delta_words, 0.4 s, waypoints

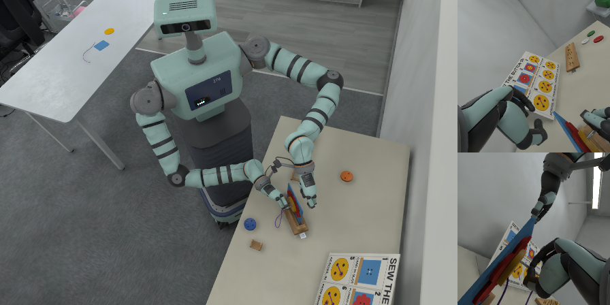R 96 1015 386, 51 61 -61, 23 -77 -59, 0, tips 15 32 90, 16 44 92, 5 37 52. L 158 926 379, 5 98 -17, -29 17 94, 10, tips 15 -24 91, 15 -55 92, 5 -37 62. Base. Camera 1149, -10 84 54, 99 12 0

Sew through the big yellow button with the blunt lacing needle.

R left 1 up 1 tipaway 0 open 4t500494500i499507500m500500502 L right 0 tipaway 0 close 1t501499500i500500500m500500499 B499501500
